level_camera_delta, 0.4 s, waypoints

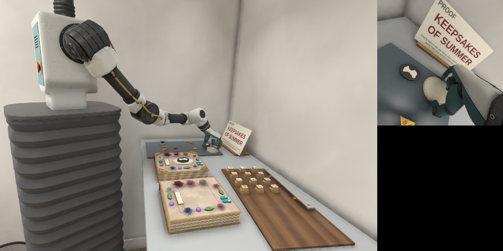R 155 380 1072, 0 100 0, 97 0 25, 38, tips 15 10 116, 15 83 117, 7 43 65, -10 41 58, -21 40 53. Base. Camera 398, 1 23 97, 100 -5 0

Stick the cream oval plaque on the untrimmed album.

R499476499500500500485t502524495i502477494m500501498r500501498l500501498 B500500500
